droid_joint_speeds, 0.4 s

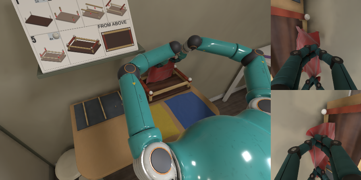R joints 112 72 -64 102 -112 77 55, 662 -208 214, 65 2 -76, -76 -5 -65, 0, tips 0 -7 146, 12 4 148, -12 4 148. L joints 133 28 -82 74 -113 82 81, 657 -75 215, 66 3 -75, 75 4 67, 0, tips 0 6 146, 12 -4 148, -12 -5 148. Torso joints 379. Base. Camera -29 322 719, 68 -24 -69, -36 -93 -3

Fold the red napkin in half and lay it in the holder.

[-0.03, 0.00, -0.01, 0.03, 0.13, 0.09, -0.01, 1.00, 0.000, 0.000, 0.000, 0.000, 0.000, 0.000, 0.000, 0.000, 0.000, -0.05, 0.00, 0.03, 0.05, 0.10, 0.04, 0.01, 1.00, 0.000, 0.000, 0.000, 0.000, 0.000, 0.000, 0.000, 0.000, 0.000, 0.000, 0.000, 0.000, 0.000]
